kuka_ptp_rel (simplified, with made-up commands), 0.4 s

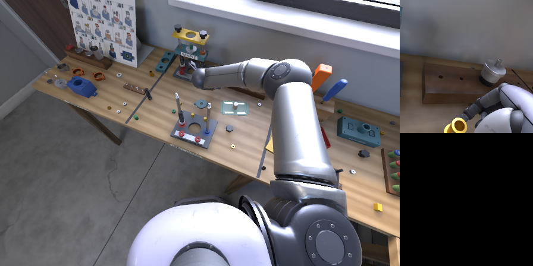R joints 100 16 47 74 66 66 -28, 643 -121 54, 39 13 -91, 30 -95 0, 6, tips 13 26 104, 13 53 105, 5 37 57, -8 34 51. Torso joints 812. Base. Head -6 63. Camera 115 -8 615, 45 -4 -89, -10 -99 0

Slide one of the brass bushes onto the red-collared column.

PTP_REL {A1 11.59, A2 4.58, A3 4.78, A4 19.53, A5 0.81, A6 5.61, A7 -0.93}
GRIP(0.0)
SET_middle({middle_x 0.1, middle_y 0.1, middle_z -1.5})
SET_ring({ring_x 0.0, ring_y 0.5, ring_z -1.3})
